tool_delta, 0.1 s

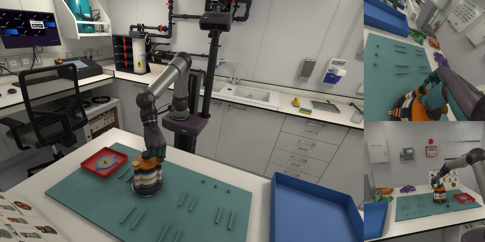R -64 476 561, 0 100 0, 44 0 -90, 10, tips 15 30 124, 16 65 125, 7 45 63, -10 42 56, -22 42 51. Base. Camera 661, 3 47 88, 100 -6 0

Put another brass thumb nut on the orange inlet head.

R500500502499499521490t501511497i501489497m500500500r500500501l501499501 B500500500
